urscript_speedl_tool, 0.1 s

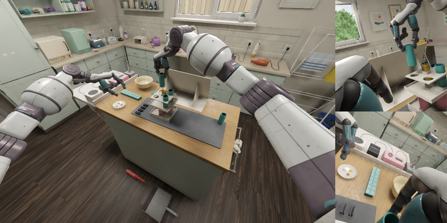R -37 354 726, 0 100 -1, -73 1 68, 16, tips 22 31 153, 23 81 155, 9 55 79. L -308 437 671, 56 83 -4, -68 43 -60, 27, tips 21 -25 153, 23 -91 155, 8 -54 93. Base. Head 0 43. Camera 649, 0 68 73, 100 0 0

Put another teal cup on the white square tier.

speedl(in_tool([-0.001, 0.006, 0.077, 0.00, 0.01, -0.05]), a=5) # right
rq_move(252) # right
set_thumb([0.000, 0.000, 0.000]) # right
set_index([0.000, 0.000, 0.000]) # right
set_middle([0.000, 0.000, 0.000]) # right
speedl(in_tool([0.000, 0.000, 0.000, 0.00, 0.00, 0.00]), a=5) # left
rq_move(197) # left
set_thumb([0.000, 0.000, 0.000]) # left
set_index([0.000, 0.000, 0.000]) # left
set_middle([0.000, 0.000, 0.000]) # left
set_base([0.000, 0.000, 0.00])
set_head([0.00, 0.00])
